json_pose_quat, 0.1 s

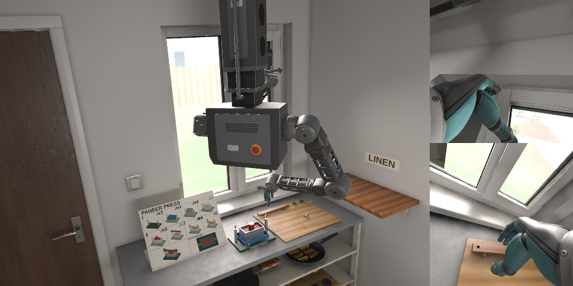R 338 13 124, 6 4 -100, 91 40 7, 48, tips 15 15 124, 24 78 126, 6 78 125, -10 40 66. L 463 116 970, 85 52 13, 36 -36 -86, 96, tips 15 12 123, 21 -106 124, 4 -106 125, -13 -107 122. Base. Camera -1213 -425 982, 86 42 -28, 42 -90 -7
{"right": {"position": [0.338, 0.013, 0.124], "rotation": [0.017, 0.545, 0.838, 0.033], "gripper": 0.048, "thumb": [0.015, 0.015, 0.124], "index": [0.024, 0.078, 0.126], "middle": [0.006, 0.078, 0.125], "ring": [-0.010, 0.040, 0.066]}, "left": {"position": [0.463, 0.116, 0.970], "rotation": [0.540, -0.638, 0.164, -0.524], "gripper": 0.096, "thumb": [0.015, 0.012, 0.123], "index": [0.021, -0.106, 0.124], "middle": [0.004, -0.106, 0.125], "ring": [-0.013, -0.107, 0.122]}, "base": [0.000, 0.000, 0.000]}

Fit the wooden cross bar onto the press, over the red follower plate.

{"right": {"position": [0.365, 0.009, 0.122], "rotation": [0.042, 0.484, 0.874, 0.010]}}
